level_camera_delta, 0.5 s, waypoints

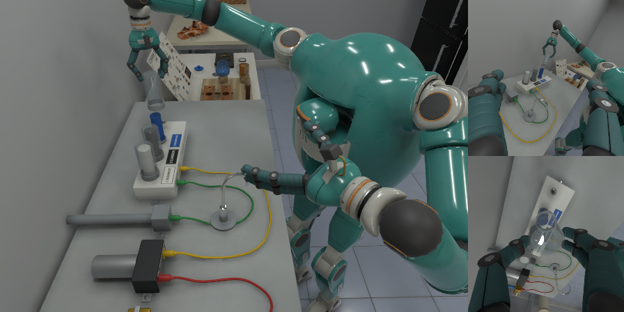R -276 438 971, 0 100 0, 88 0 48, 48, tips 0 -33 146, 12 33 147, -12 32 147. L 79 350 450, -60 7 79, 76 -25 60, 126, tips 0 75 145, 12 -74 147, -12 -74 147. Base. Camera 1554, -1 63 78, 100 2 0

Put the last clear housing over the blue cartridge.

R490507497500488501485t500513497i500488498m500489498 L501499500500500500500 B500500500
